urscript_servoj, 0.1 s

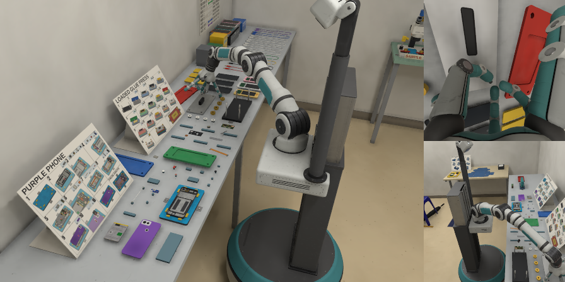R joints 48 61 47 21 64 -1, 632 -512 40, 34 10 -94, 56 -82 11, 18, tips 0 -17 133, 113 -37 129, 10 14 133, -10 14 133, -114 -37 128. Torso joints 521. Base. Camera 19 1341 1033, 23 -79 -57, -96 -29 1
servoj([0.8353, 1.0661, 0.8196, 0.3619, 1.1228, -0.0194])
rq_move(226)
set_thumb([0.000, -0.017, 0.133])
set_index([0.113, -0.037, 0.129])
set_middle([0.010, 0.014, 0.133])
set_ring([-0.010, 0.014, 0.133])
set_little([-0.114, -0.037, 0.128])
set_torso([0.521])
set_base([0.000, 0.000, 0.0000])

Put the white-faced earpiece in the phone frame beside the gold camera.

servoj([0.8558, 1.0387, 0.8772, 0.3793, 1.1011, -0.0554])
set_little([-0.113, -0.037, 0.128])
set_base([0.000, 0.000, -0.0004])
